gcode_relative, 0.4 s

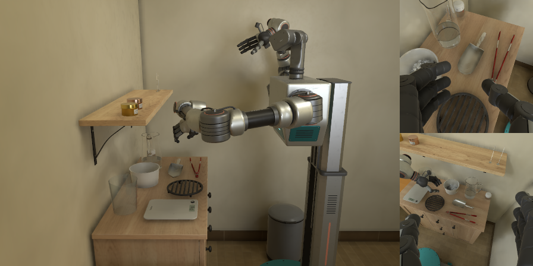R 226 -381 667, 81 22 -54, 34 -93 13, 126, tips 0 -75 145, 23 74 147, 0 74 147, -23 74 147. L 567 -78 255, 33 -63 -70, -92 -37 -10, 43, tips 0 31 145, 23 -30 147, 0 -30 147, -23 -30 147. Base. Camera 440 1442 677, 3 -97 -26, -100 -3 -1

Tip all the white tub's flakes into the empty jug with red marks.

T2 G91 G1 X47.9 Y-26.4 Z-72.1 A2.3 B-0.3 C10.1 S44.3
